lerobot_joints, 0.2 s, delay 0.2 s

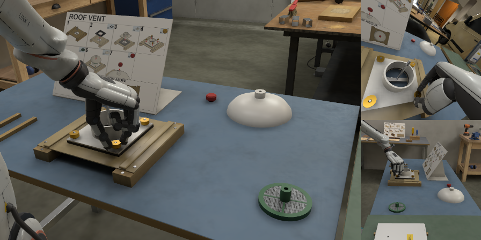R joints -32 -1 126 -60 58 80, 507 156 71, -3 1 -100, 82 -57 -3, 8, tips 20 44 177, 23 84 178, 10 63 99, -14 59 88, -31 57 79. Torso joints 416. Base. Camera -95 -347 526, 78 42 -47, 46 -89 -4
{"j1.pos": -32.4, "j2.pos": -0.5, "j3.pos": 125.7, "j4.pos": -60.0, "j5.pos": 57.9, "j6.pos": 79.7, "grip.pos": 6, "thumb_x.pos": 20.0, "thumb_y.pos": 44.4, "thumb_z.pos": 176.6, "index_x.pos": 22.9, "index_y.pos": 84.3, "index_z.pos": 178.4, "middle_x.pos": 9.6, "middle_y.pos": 63.1, "middle_z.pos": 98.7, "ring_x.pos": -13.8, "ring_y.pos": 58.6, "ring_z.pos": 88.1, "little_x.pos": -30.6, "little_y.pos": 56.9, "little_z.pos": 79.3, "t1.pos": 416.0, "forward.pos": 0.0, "left.pos": 0.0, "turn_left.pos": 0.0}

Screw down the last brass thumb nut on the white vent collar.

{"j1.pos": -32.4, "j2.pos": -0.5, "j3.pos": 125.6, "j4.pos": -60.0, "j5.pos": 57.9, "j6.pos": 79.7, "grip.pos": 10, "thumb_x.pos": 15.3, "thumb_y.pos": 41.6, "thumb_z.pos": 175.7, "index_x.pos": 28.5, "index_y.pos": 88.9, "index_z.pos": 177.4, "middle_x.pos": 9.6, "middle_y.pos": 63.0, "middle_z.pos": 98.7, "ring_x.pos": -13.9, "ring_y.pos": 58.7, "ring_z.pos": 88.3, "little_x.pos": -30.2, "little_y.pos": 57.0, "little_z.pos": 79.2, "t1.pos": 416.0, "forward.pos": 0.1, "left.pos": 0.1, "turn_left.pos": 0.0}
